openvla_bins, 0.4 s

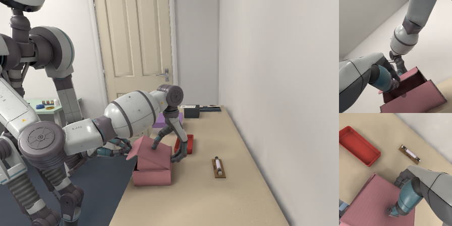R -19 164 924, -53 81 26, 85 52 13, 75, tips 22 11 154, 30 106 154, 6 106 154. L -183 155 924, 97 26 5, -26 92 28, 0, tips 19 -51 153, 31 -64 154, 6 -64 155. Base. Camera 1295, -6 -96 -29

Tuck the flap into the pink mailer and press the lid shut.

128 127 128 129 127 133 163 128 128 128 128 128 128 128 128 128 140 135 129 129 124 142 1 129 125 128 128 129 128 128 128 128 128 128 128
